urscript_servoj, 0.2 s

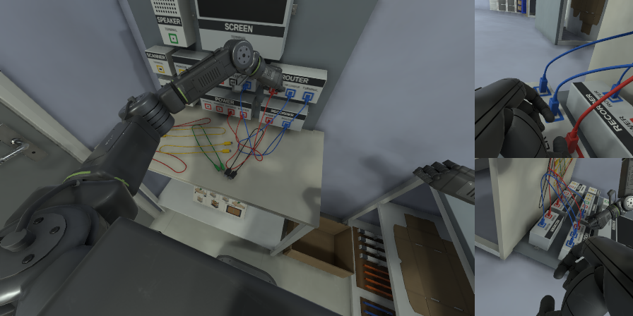R joints -18 65 26 118 99 -40 -103, 503 -361 1055, 90 -8 -42, 9 100 0, 13, tips 15 22 90, 15 57 91, 6 36 62, -8 34 55, -18 33 50. L joints 78 31 -62 72 86 -55 -71, 695 100 1086, 67 -1 -75, 2 100 0, 11, tips 15 -22 91, 15 -56 91, 5 -36 62, -8 -34 55, -18 -33 49. Torso joints 732. Base. Head 21 52. Camera 124 25 1395, 57 22 -79, 35 -94 0
servoj([-0.3198, 1.1373, 0.4527, 2.0626, 1.7337, -0.6928, -1.8014]) # right
rq_move(214) # right
set_thumb([0.015, 0.022, 0.090]) # right
set_index([0.015, 0.057, 0.091]) # right
set_middle([0.006, 0.036, 0.062]) # right
set_ring([-0.008, 0.034, 0.055]) # right
set_little([-0.018, 0.033, 0.050]) # right
servoj([1.3670, 0.5351, -1.0836, 1.2617, 1.4991, -0.9636, -1.2469]) # left
rq_move(220) # left
set_thumb([0.015, -0.022, 0.091]) # left
set_index([0.015, -0.056, 0.091]) # left
set_middle([0.005, -0.036, 0.062]) # left
set_ring([-0.008, -0.034, 0.055]) # left
set_little([-0.018, -0.033, 0.049]) # left
set_torso([0.732])
set_base([0.000, 0.000, 0.0000])
set_head([0.3580, 0.9080])

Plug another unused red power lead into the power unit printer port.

servoj([-0.3198, 1.1391, 0.4546, 2.0635, 1.7328, -0.6935, -1.7976]) # right
rq_move(213) # right
set_thumb([0.015, 0.021, 0.090]) # right
set_little([-0.018, 0.033, 0.049]) # right
servoj([1.3775, 0.6752, -1.1128, 1.5491, 1.4620, -0.9697, -1.0447]) # left
rq_move(219) # left
set_index([0.015, -0.055, 0.091]) # left
set_middle([0.005, -0.037, 0.061]) # left
set_ring([-0.008, -0.035, 0.055]) # left
set_little([-0.018, -0.033, 0.050]) # left
set_torso([0.731])
set_base([0.000, 0.000, 0.0001])
